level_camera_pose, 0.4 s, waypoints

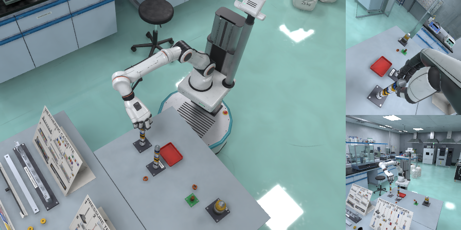R -52 1546 942, 0 100 0, 69 0 -72, 20, tips 21 44 177, 34 86 178, 9 86 178, -14 57 92, -30 55 82. Base. Camera 1805, 6 84 54, 100 -8 0
R487887485500600500569500428020t500500500i500500500m500500500r500500500l500500500 B500500500

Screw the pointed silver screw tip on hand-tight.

R487886485500600500529500404005t504523494i499490497m499488495r500500494l501501495
